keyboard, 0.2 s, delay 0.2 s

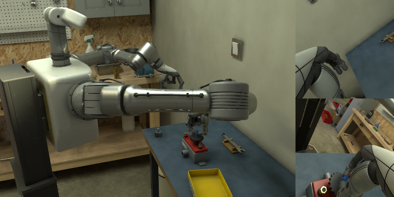R 182 581 1046, -6 100 4, -87 -7 50, 2, tips 18 38 122, 19 63 124, 7 49 68, -11 46 60. L 97 499 1330, 0 100 0, -96 0 -26, 66, tips 12 -10 134, 26 -92 135, 6 -93 135, -11 -43 71. Base. Camera 692, -1 37 93, 100 4 0

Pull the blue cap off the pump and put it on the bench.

R> d8 r8 s7 q1 x2 thumb -1 -9 5 index -2 8 7 middle 0 1 -1
